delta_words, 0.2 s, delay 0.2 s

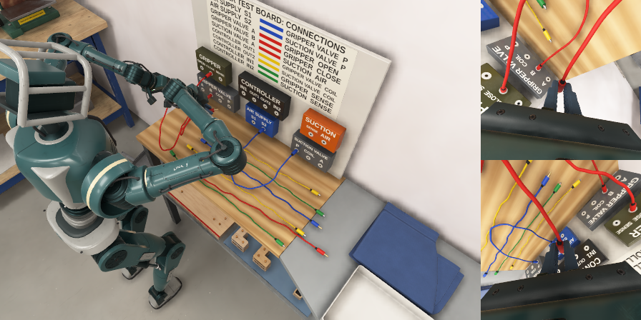R -126 860 859, 40 82 41, -27 -32 91, 12. L -299 950 1055, 49 78 39, -87 43 23, 12. Base. Camera 1105, -1 81 59, 100 1 0

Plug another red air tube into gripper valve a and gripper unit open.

R left 43 up 13 away 97 tipaway 4 ccw 12 tipleft 2 close 12 L right 33 down 9 away 38 tipnear 2 cw 10 tipright 5 close 12
